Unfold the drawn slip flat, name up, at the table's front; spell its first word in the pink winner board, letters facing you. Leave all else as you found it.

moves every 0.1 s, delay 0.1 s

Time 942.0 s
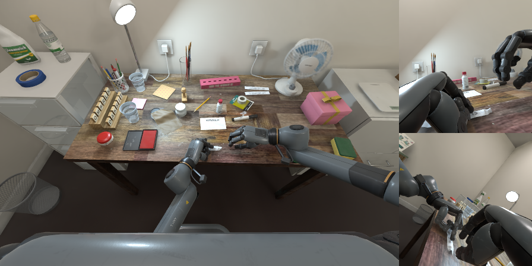C555 R538640334448585513418447520014t517531624i525562625m506562625r487541566e622576257 L513654338562564545505554416000t524457581i523453624m506456575r487460567e456618216 E500555

L499505499e502500500
L499505500e501501500
Le500501500
hold
hold
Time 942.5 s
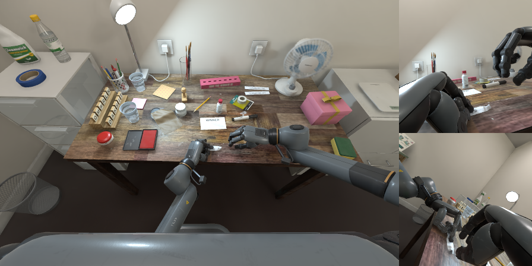C555 R538639334448585513418447520014t517531624i525562625m506562625r487541566e622576258 L513655338562564545505554416000t524456581i524452624m506456575r487460567e456618217 E500555

L500501500
L500498500
L500494500
L500490500501500500500
L500488500
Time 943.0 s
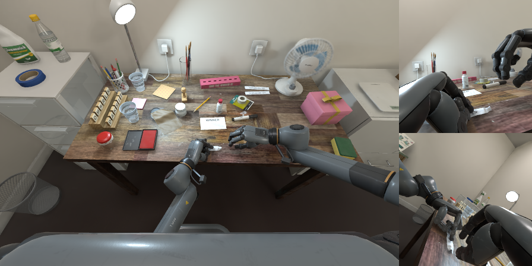C555 R538639334448585513418447520014t517531624i525562625m506562625r487541566e622576257 L513652338562564545505554416000t524456581i523453624m506456575r487460567e455618216 E500555

L500489500
L500493500
L500498500
hold
hold
L506499501500503500500
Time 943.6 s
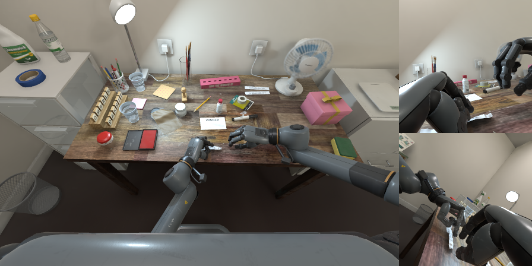C555 R538639334448585513418447520014t517531624i525562625m506562625r487541566e622576258 L513649338562564546505554416000t524456581i523453624m506456575r487460567e453619216 E500555

L512499502500507500500
L515500502500509500500
L517501502500509500500
L515504501499507500500
L511508500
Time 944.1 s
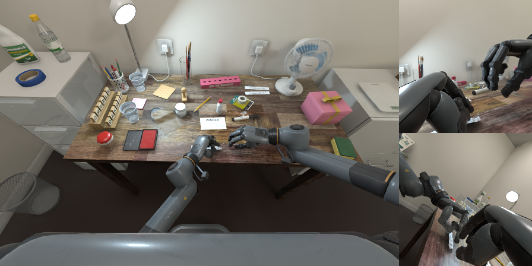C555 R538639334448585513418447520014t517531624i525562625m506562625r487541566e622576257 L521650339568564536493554416000t524456581i523453624m506456575r487460567e444621226 E500555

L506507500500501500500
L502505499
L500504499
L499503498
L499503498
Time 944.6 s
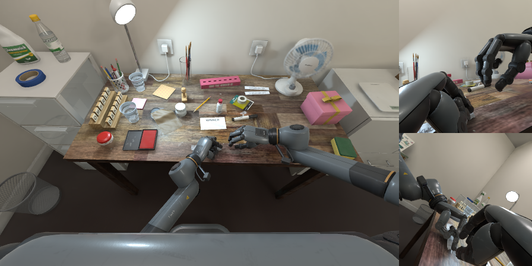C555 R538639334448585513418447520014t517531624i525562625m506562625r487541566e622576257 L523653338568564535493554416000t524456581i523453624m506456575r487460567e446621226 E500555

L500504499
L500504499
L500504499
L500505499
L500505500
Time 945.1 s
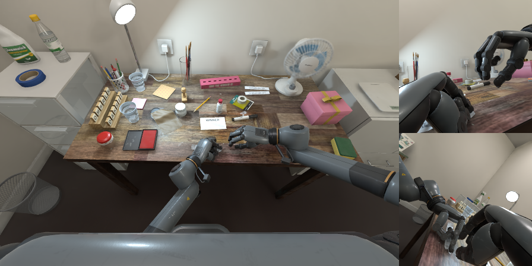C555 R538639334448585513418447520014t517531624i525562625m506562625r487541566e622576258 L523655338568564536493554416000t524456581i524453624m506456575r487460567e448621225 E500555

hold
hold
hold
L500502500
L499498500
L500494501
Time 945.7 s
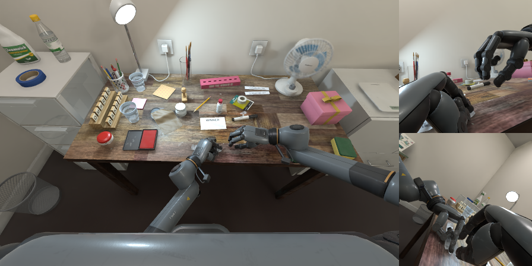C555 R538639334448585513418447520014t517531624i525562625m506562625r487541566e622576258 L523654338568564535493554416000t524456581i524453624m506456575r487460567e447621225 E500555

L500490500
L500488499
L500489500
L500494500
hold
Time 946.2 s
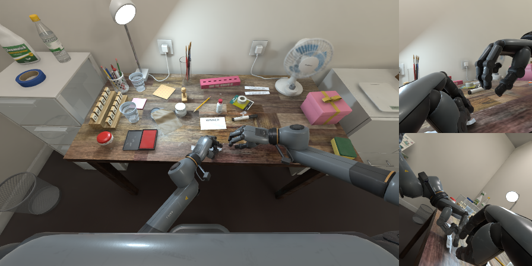C555 R538639334448585513418447520014t517531624i525562625m506562625r487541566e622576257 L523649338568564535493554416000t524456581i523453624m506456575r487460567e444621226 E500555

hold
L501503498
L502507496
L502508497
L501507499
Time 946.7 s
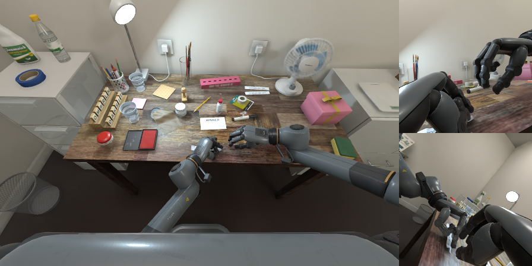C555 R538639334448585513418447520014t517531624i525562625m506562625r487541566e622576258 L524652337568564535493554416000t524456581i523453624m506456575r487460567e446621225 E500555

L500506500
L499505499
L499505499
L500505500
L500505500
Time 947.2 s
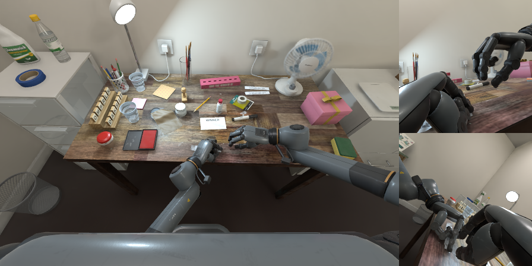C555 R538639334448585513418447520014t517531624i525562625m506562625r487541566e622576258 L524655336568564536493554416000t524456581i523453624m506456575r487460567e448620224 E500555

L500505500
L500505500
hold
hold
L500502500
L500498500
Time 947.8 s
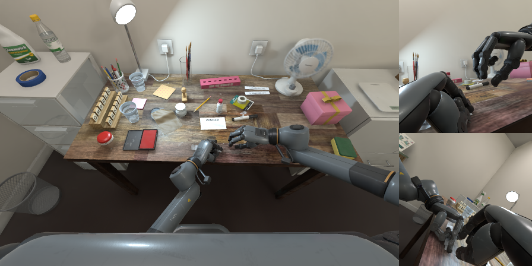C555 R538639334448585513418447520014t517531624i525562625m506562625r487541566e622576258 L524655336568564536493554416000t524456581i524452624m506456575r487460567e449620224 E500555

L500494501
L499490501
L497489501
L495491502
L496495502
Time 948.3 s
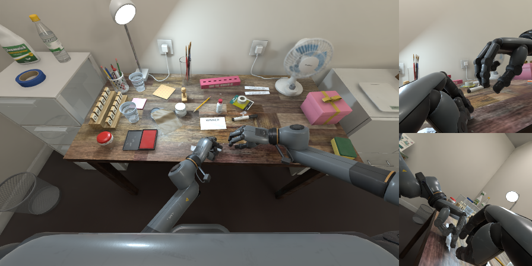C555 R538639334448585513418447520014t517531624i525562625m506562625r487541566e622576258 L522650337568564535493554416000t524456581i523453624m506456575r487460567e444621225 E500555

hold
hold
hold
L496501498
L493503497
L495506498
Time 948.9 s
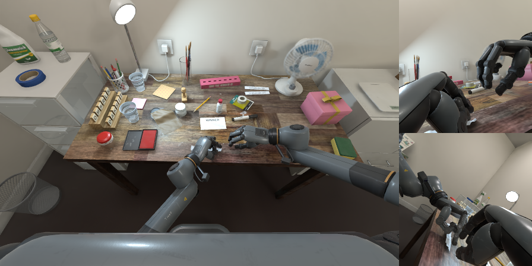C555 R538639334448585513418447520014t517531624i525562625m506562625r487541566e622576257 L521650337568564535493554416000t524456581i523453624m506456575r487460567e442620224 E500555

L498508499
L500509500
L500508500
L500507500
L500506500
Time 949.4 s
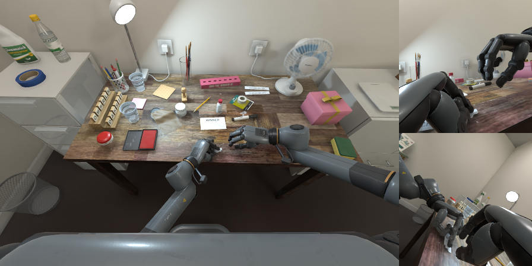C555 R538639334448585513418447520014t517531624i525562625m506562625r487541566e622576258 L520655336568564536493554416000t524456581i523453624m506456575r487460567e445620224 E500555

L500505500
hold
L500501500
L500497500
L500492500
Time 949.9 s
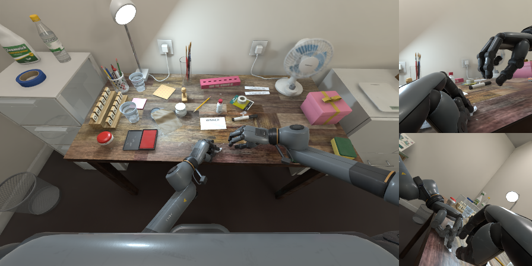C555 R538639334448585513418447520014t517531624i525562625m506562625r487541566e622576257 L520654336568564535493554416000t524456581i524453624m506456575r487460567e445620224 E500555

L499489500
L493491501
L488495502
L490502502
L496508501
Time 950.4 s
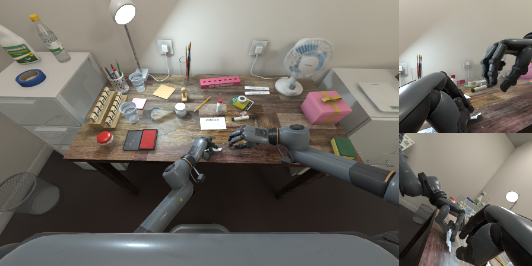C555 R538639334448585513418447520014t517531624i525562625m506562625r487541566e622576258 L517651337568564535493554416000t524456581i523453624m506456575r487460567e439620225 E500555

L500509500
L501508499
L500507499
L500506500
hold
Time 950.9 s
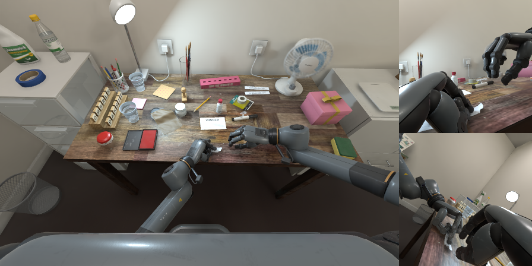C555 R538639334448585513418447520014t517531624i525562625m506562625r487541566e622576258 L517655337568564536493554416000t524456581i524453624m506456575r487460567e443620224 E500555

hold
L500501500
L499497500
L500492500
L499489500
